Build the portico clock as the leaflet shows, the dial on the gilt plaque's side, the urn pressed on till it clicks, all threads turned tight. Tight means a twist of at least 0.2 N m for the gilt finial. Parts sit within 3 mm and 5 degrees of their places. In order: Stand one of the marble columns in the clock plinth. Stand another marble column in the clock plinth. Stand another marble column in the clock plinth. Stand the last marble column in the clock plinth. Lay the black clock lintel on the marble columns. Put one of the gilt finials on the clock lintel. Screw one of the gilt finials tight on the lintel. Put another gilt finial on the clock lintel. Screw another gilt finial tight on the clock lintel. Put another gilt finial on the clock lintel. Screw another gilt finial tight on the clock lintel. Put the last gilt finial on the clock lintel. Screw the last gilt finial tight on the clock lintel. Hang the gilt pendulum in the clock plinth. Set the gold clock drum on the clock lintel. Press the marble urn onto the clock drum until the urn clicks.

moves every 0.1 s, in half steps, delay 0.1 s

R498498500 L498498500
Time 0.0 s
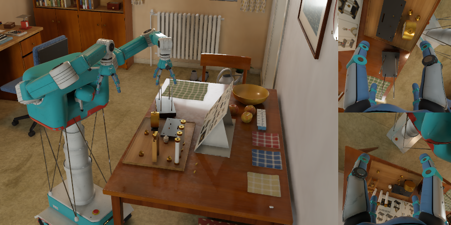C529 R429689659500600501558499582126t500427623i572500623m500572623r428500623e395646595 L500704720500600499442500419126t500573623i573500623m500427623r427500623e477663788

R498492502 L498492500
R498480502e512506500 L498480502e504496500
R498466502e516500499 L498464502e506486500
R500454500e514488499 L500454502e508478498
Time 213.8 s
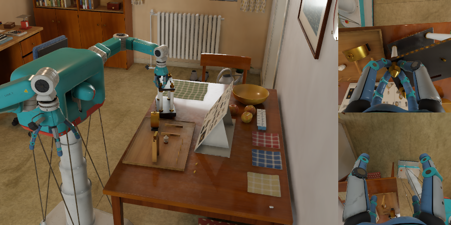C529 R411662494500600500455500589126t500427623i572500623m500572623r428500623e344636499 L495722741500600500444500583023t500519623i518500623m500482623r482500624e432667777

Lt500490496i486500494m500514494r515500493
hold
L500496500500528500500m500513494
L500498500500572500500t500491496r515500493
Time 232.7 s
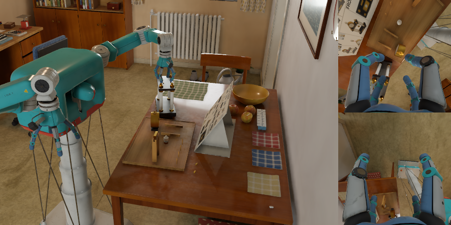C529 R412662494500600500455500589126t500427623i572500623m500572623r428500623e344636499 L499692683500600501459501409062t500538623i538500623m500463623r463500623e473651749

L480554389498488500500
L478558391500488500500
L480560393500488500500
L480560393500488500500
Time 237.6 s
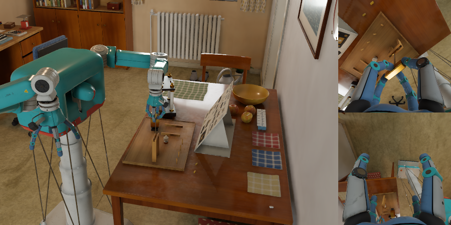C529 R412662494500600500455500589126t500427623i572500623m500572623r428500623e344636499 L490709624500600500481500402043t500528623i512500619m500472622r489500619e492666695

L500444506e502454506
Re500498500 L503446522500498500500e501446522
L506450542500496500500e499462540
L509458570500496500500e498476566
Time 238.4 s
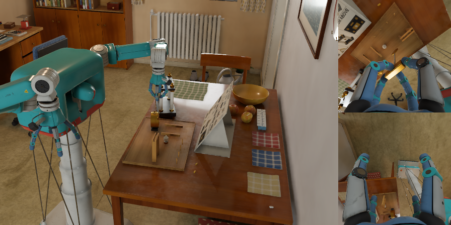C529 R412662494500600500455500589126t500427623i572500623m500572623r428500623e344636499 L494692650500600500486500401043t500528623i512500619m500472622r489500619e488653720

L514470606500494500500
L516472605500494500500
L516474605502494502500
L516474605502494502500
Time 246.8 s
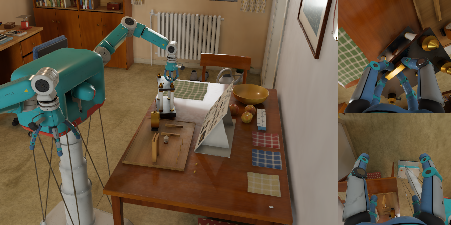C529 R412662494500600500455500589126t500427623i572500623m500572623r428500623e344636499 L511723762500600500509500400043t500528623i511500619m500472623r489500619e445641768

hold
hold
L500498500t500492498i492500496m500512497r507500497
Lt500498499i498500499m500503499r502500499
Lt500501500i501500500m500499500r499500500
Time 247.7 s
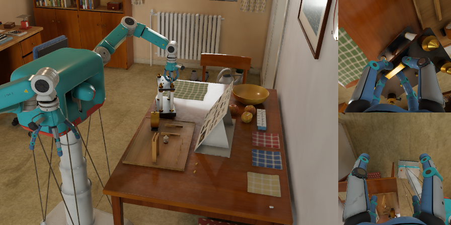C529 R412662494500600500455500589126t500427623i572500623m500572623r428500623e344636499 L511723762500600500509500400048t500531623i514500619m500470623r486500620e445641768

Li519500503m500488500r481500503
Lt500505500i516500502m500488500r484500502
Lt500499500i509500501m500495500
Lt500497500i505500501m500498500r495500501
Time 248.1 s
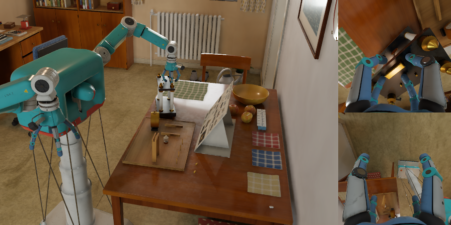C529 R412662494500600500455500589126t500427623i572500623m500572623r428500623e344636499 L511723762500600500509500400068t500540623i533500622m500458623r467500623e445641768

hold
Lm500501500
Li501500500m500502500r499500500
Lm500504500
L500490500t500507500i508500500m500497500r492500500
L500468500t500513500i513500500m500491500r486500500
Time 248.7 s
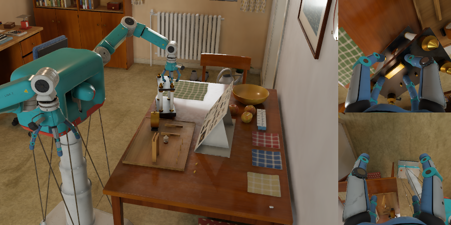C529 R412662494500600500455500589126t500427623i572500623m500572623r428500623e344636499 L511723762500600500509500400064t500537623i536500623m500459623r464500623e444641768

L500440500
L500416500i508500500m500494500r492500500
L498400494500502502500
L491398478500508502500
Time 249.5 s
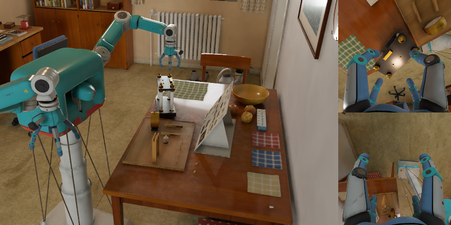C529 R411662494500600500455500589126t500427623i572500623m500572623r428500623e344636499 L506697750499600501492501400085t500550623i549500623m500451623r451500623e437632768

L458548399498544502500
L458558405498540502500
L461566409498536500500
L463574415498532500500
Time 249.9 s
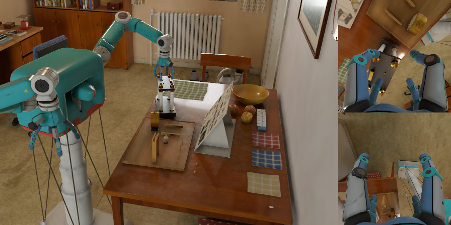C529 R412662494500600500455500589126t500427623i572500623m500572623r428500623e344636499 L497708728499600500462500408085t500550623i549500623m500451623r451500623e441636767

L465580421498530500500
L467584425500530500500
L469582427500530500500
L472574435498528500500e553564480
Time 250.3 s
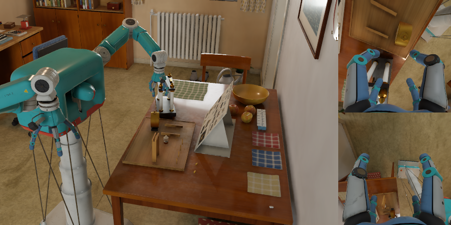C529 R411662494500600500455500589126t500427623i572500623m500572623r428500623e344636499 L491726711499600501441500419085t500550623i549500623m500451623r451500623e453649765

L476560447498522500500
L483540463500516498500
L487524478500510498500
L494510490
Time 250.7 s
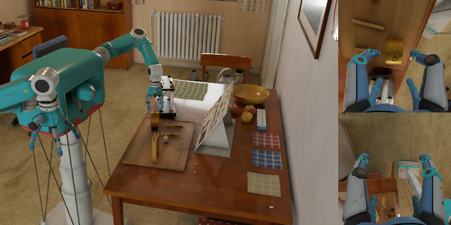C529 R412662494500600500455500589126t500427623i572500623m500572623r428500623e344636499 L486738701499600500430500429085t500550623i549500623m500451623r451500623e460658762

hold
hold
L502518500
L506540500500502500500
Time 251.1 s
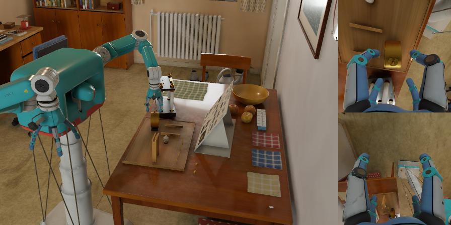C529 R412662494500600500455500589126t500427623i572500623m500572623r428500623e344636499 L486739700500600500429500429085t500550623i549500623m500451623r451500623e461659762

L504546500
L502538500
L500534500
L500534500
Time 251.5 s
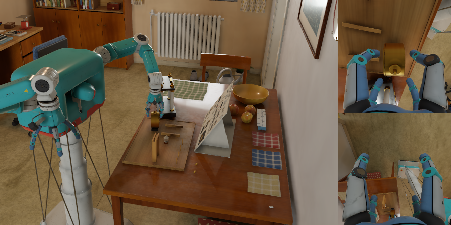C529 R412662494500600500455500589126t500427623i572500623m500572623r428500623e344636499 L487749700499600500429500430085t500550623i549500623m500451623r451500623e463665760

L498534500
L498530500
L498516500
L500504502
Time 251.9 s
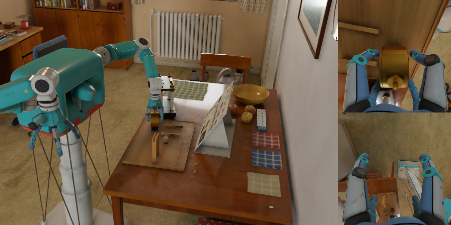C529 R412662494500600500455500589126t500427623i572500623m500572623r428500623e344636499 L487756699499600500429500430085t500550623i549500623m500451623r451500623e464670760

hold
Lt500495500i496500500m500505500r504500500
L498498500t500487500i488500500m500512500r512500500
Lm500512500
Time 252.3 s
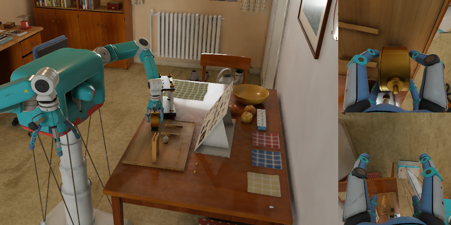C529 R412662494500600500455500589126t500427623i572500623m500572623r428500623e344636499 L487756700500600500429500430077t500545623i546500623m500455623r454500623e464670760

Lt500488500i488500500m500512500r512500500
Lt500499500i497500500m500503500r503500500
Lt500493498i489500497m500512497r511500497
Lt500485496i479500494m500522494r521500494
Lt500482494i475500491m500526491r525500491
Li476500492m500524492r524500492
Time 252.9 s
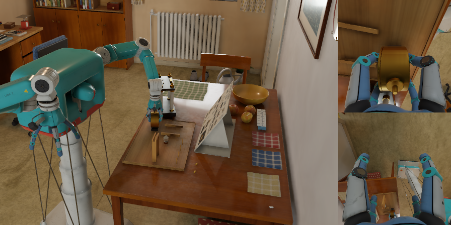C529 R412662494500600500455500589126t500427623i572500623m500572623r428500623e344636499 L487757700500600500428500430060t500537623i536500622m500464622r463500623e464670760

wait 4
L500494500
hold
hold
L500468500
L500436500
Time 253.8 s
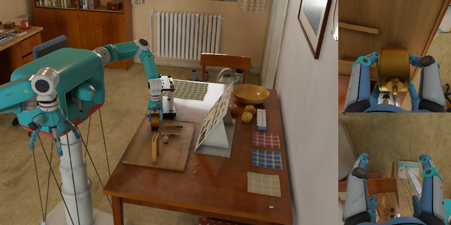C529 R412662494500600500455500589126t500427623i572500623m500572623r428500623e344636499 L487756700499600500429500430060t500537622i536500622m500464622r463500623e463669760

L500408500
L500392502500498500500
L502388512500488500500
L505392524500472500500
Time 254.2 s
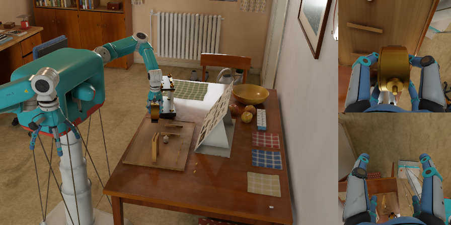C529 R412662494500600500455500589126t500427623i572500623m500572623r428500623e344636499 L487737700500600500430500429060t500537622i536500622m500464622r463500623e459656763

L508400542500440500500
L510408556500408500500
L512412566500394500500
L513414570500392500500
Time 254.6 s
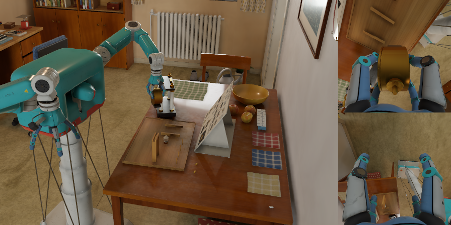C529 R412662494500600500455500589126t500427623i572500623m500572623r428500623e344636499 L489717710500600500474499403060t500537622i536500622m500464622r463500623e447640767

L513416572502394500500
L513416572502394500500e442458506
L515416570502394500500
L515414570500392500500
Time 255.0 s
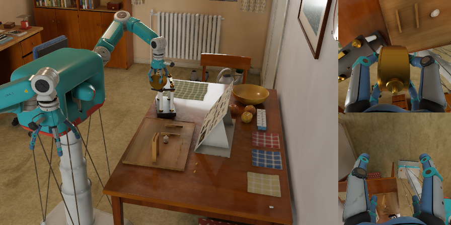C529 R412662494500600500455500589126t500427623i572500623m500572623r428500623e344636499 L492700725500600499551499414060t500537622i536500622m500464622r463500623e434630768

L513416572500392500500
L513416572502394500500
L513416570502394500500
L513418570502394500500i477501493r523501493
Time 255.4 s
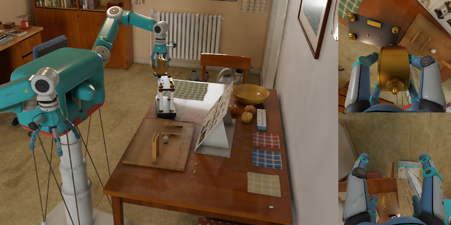C529 R412662494500600500455500589126t500427623i572500623m500572623r428500623e344636499 L495683741500600499597500477060t500537622i536500622m500464622r463500623e426625767

L512428566502392500500
L510444560500392500500
L508466552500400500500
L508490544500416500500e502498496
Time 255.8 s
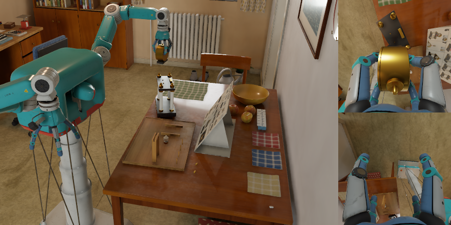C529 R412662494500600500455500589126t500427623i572500623m500572623r428500623e344636499 L497670754500600499584500554060t500537622i536500623m500464622r463500623e425621765

L505528534502450500500
L505560526502482500500i477501493r523501493
L501584516i477501493r523501493
L498596504i477501493r523501493
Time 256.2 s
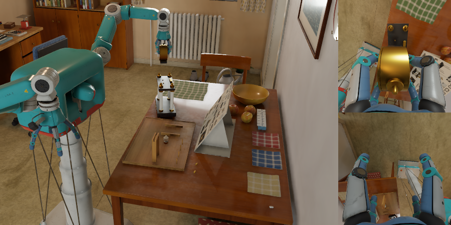C529 R412662494500600500455500589126t500427623i572500623m500572623r428500623e344636499 L499679761501600499563500577060t500537622i536500623m500464622r463500623e426623765

L498596498i477501493r523501493
L498586498i477501493r523501493
L498562500i477501493r523501493
L498538500i477502493r523502493
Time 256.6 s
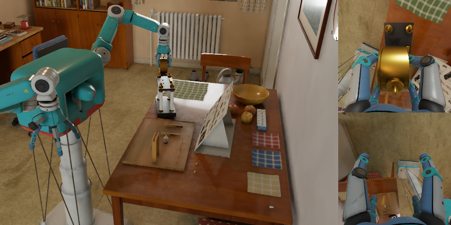C529 R412662494500600500455500589126t500427623i572500623m500572623r428500623e344636499 L499700761500600499564500577060t500537622i536500623m500464622r463500623e429625766

L498514498i477502493m500524492r523502493
Li477502493r523502493
Li477502493r523502493
Li477502493r523502493
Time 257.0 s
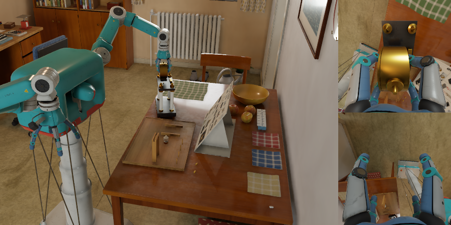C529 R412662494500600500455500589126t500427623i572500623m500572623r428500623e344636499 L499704761501600499564500577060t500537622i536500623m500464622r463500623e430626766

L498494500i477502493r523502493
L498498500i477502493r523502493
L498502500i477502493r523502493
L498506500i477502493r523502493
L498506498i477502493r523502493
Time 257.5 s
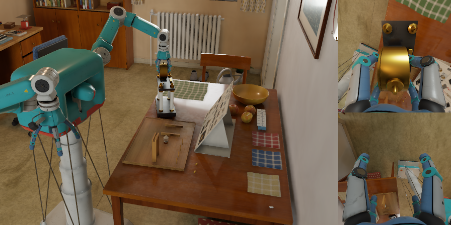C529 R412662494500600500455500589126t500427623i572500623m500572623r428500623e344636499 L499706761501600499564500577060t500537622i536500623m500464622r463500623e431626766

L498504498i477502493r523502493
L498504498i477502493r523502493
L498506500i477502493r523502493
L498506500i477502493r523502493
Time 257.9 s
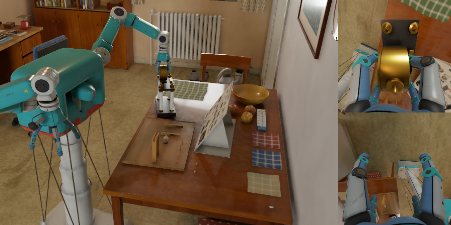C529 R412662494500600500455500589126t500427623i572500623m500572623r428500623e344636499 L499708761501600500564500577060t500537622i536500623m500464622r463500623e431627766

L498504500i477502493r523502493
L498504500i477502493r523502493
L498504500i477502493r523502493
L498504500i477502493r523502493
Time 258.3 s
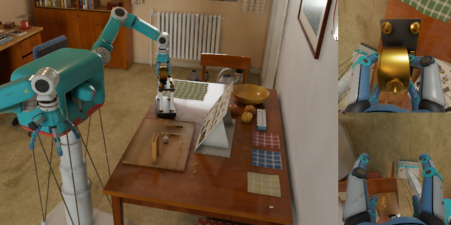C529 R411662494500600500455500589126t500427623i572500623m500572623r428500623e344636499 L498710761501600500564500577060t500537622i536500623m500464622r463500623e432627766

L500494500t500484496i477502493r523502493
Li477502493r523502493
Li477502493r523502493
Li477502493r523502493
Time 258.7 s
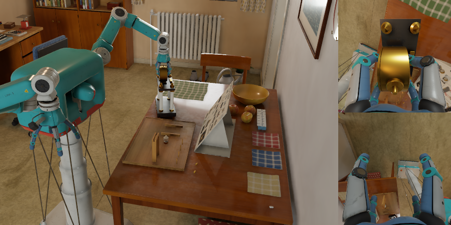C529 R411662494500600500455500589126t500427623i572500623m500572623r428500623e344636499 L499710761501600500564500577060t500537623i536500623m500464622r463500623e432627766

L498496500i477502493r523502493
Li477502493r523502493
L498500500t500487497i482502495m500519495r519502495
Lt500495499i493501499m500508499r507501499
Lt500501500i501500500m500499500r499500500
Lt500502500i502500500m500498500r498500500
Lt500503500i503500500m500497500r497500500
Lt500504500i504500500m500497500r496500500
Lt500509500i509500500m500491500r491500500
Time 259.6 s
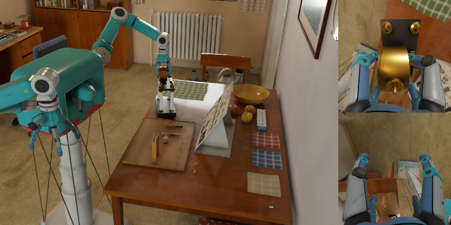C529 R411662494500600500455500589126t500427623i572500623m500572623r428500623e344636499 L498710761501600500564500577067t500541623i540500623m500460623r460500623e432627766

Li509500500m500491500r491500500
Lt500505500i506500500m500494500r494500500
Lr498500500
L500496500
hold
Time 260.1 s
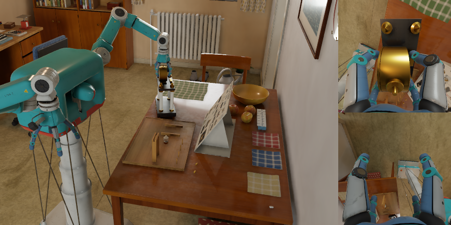C529 R412662494500600500455500589126t500427623i572500623m500572623r428500623e344636499 L498710761501600500564500577082t500548623i548500623m500453623r452500623e432627766

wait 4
L498500500
hold
hold
hold
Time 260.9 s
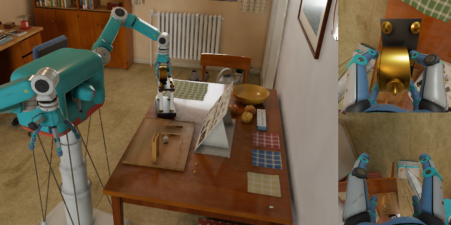C529 R412662494500600500455500589126t500427623i572500623m500572623r428500623e344636499 L498710761501600500564500577082t500548623i548500623m500453623r452500623e432627766

L500470500t500492500i492500500m500508500r508500500
L500442500t500487500i488500500m500512500r512500500
L500420502i488500500m500512500r512500500
L500412498t500488500i488500500m500512500r512500500
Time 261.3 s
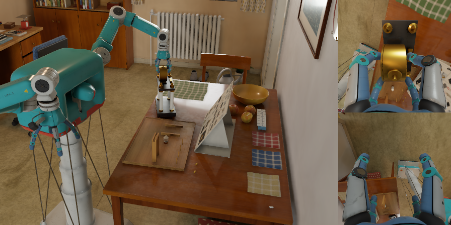C529 R411662494500600500455500589126t500427623i572500623m500572623r428500623e344636499 L498700761501600500564500577062t500538623i539500623m500462623r461500623e429624766

L500406488500506502500t500500501i491500500r509500500
L501414470500518502500t500493499i489500498m500511498r511500498
L502464434498540500500t500497500i498500500m500502500r502500500
L502520402498560500500t500495500i497500501m500503501r503500501
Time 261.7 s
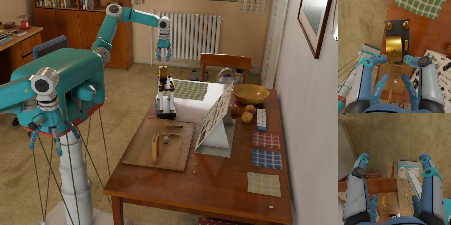C529 R411662494500600500455500589126t500427623i572500623m500572623r428500623e344636499 L499685754500600499575500567045t500531623i528500622m500472622r472500622e427623765

L504550386500568500500t500499500i499500500m500501500r501500500
L506554384500568500500t500492497i487500496m500513496r513500496
L504556386500568500500t500498500i499500500m500501500r501500500
L502558390498570500500t500495499i493500498m500506498r507500498
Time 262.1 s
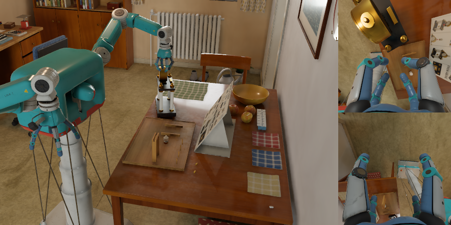C529 R411662494500600500455500589126t500427623i572500623m500572623r428500623e344636499 L500696729500600500598500522034t500525621i522500621m500478621r478500621e439632767

L502562392498568500500t500502502i505500502m500495502r495500502
L504564394498566500500
L502570396500562500500e585592471
L502574398500558498500t500501500e580586457
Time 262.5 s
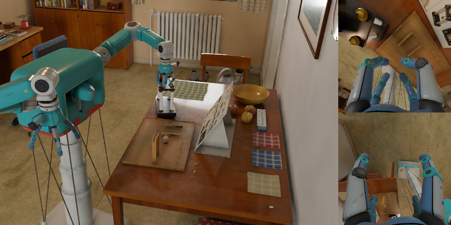C529 R412662494500600500455500589126t500427623i572500623m500572623r428500623e344636499 L501711706499600500596501472039t500527623i526500623m500474623r474500623e457651763

L502578402498554498500
L500582406498554500500
L501582408500554500500
L501584410500554500500
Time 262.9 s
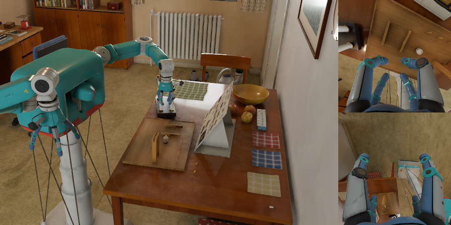C529 R412662494500600500455500589126t500427623i572500623m500572623r428500623e344636499 L502729685499600500577500436040t500527623i527500623m500473623r473500623e472670751

L503584410498554500500
L503584412498552498500
L501574422500548498500
L500560434500540498500
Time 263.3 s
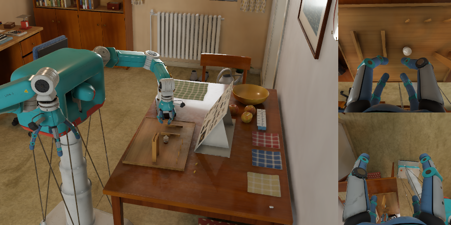C529 R412662494500600500455500589126t500427623i572500623m500572623r428500623e344636499 L503747666499600500547500412041t500527623i527500623m500473623r473500623e480685734

L500540454498528500500
L499524474498516500500
L500510488
L498502496500502500500
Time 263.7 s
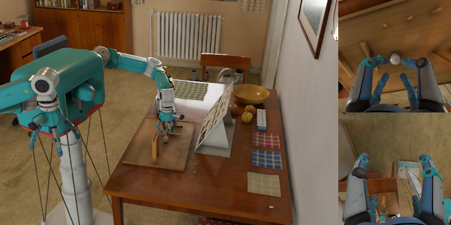C529 R412662494500600500455500589126t500427623i572500623m500572623r428500623e345636499 L504754659499600500534500406041t500527623i527500623m500473623r473500623e482689727

hold
hold
L498516502500500498500
L496534504
